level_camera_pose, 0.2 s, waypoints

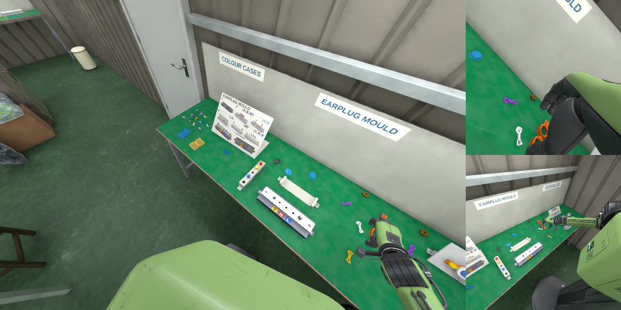R 526 655 104, 28 95 13, 50 -26 83, 59, tips 15 10 125, 21 83 125, 4 84 125, -13 84 122. Base. Camera 825, 0 81 58, 100 0 0
R631664276528595513550474583059t500500500i500500500m500500500r500500500 B500500500

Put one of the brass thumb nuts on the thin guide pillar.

R634662275520596521555472579059i500501500
